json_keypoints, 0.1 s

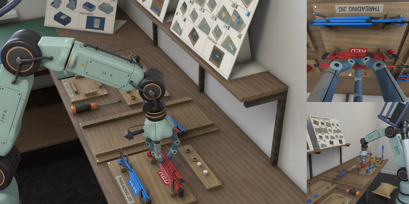R 453 -151 86, 7 -4 -100, 49 87 0, 11, tips 0 -8 147, 7 3 146, -21 13 148. Base. Camera 73 -1149 952, 29 80 -53, 93 -36 -4
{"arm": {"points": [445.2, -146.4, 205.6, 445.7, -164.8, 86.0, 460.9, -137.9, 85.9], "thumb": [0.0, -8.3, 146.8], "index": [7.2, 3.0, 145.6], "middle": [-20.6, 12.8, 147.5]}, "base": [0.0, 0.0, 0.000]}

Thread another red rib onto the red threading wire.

{"arm": {"points": [445.2, -146.4, 201.2, 448.4, -160.0, 81.6, 458.2, -142.6, 81.5], "thumb": [0.0, -3.9, 144.8], "index": [3.2, 1.5, 143.7], "middle": [-12.9, 7.0, 144.5]}, "base": [-0.1, -0.1, 0.000]}
